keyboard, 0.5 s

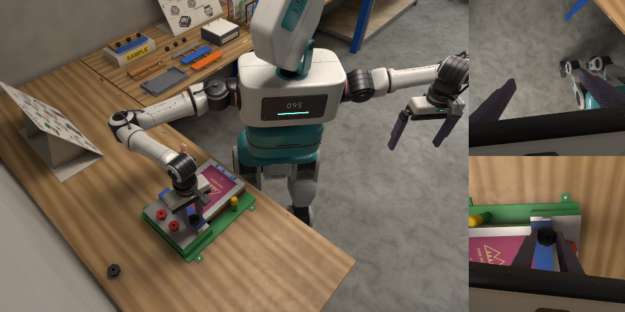R -152 920 543, 0 100 0, -80 0 -59, 36. L 529 738 689, 0 100 0, -100 0 -7, 128. Base. Camera 1026, -2 75 66, 100 2 0

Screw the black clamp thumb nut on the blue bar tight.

R> e47 x36
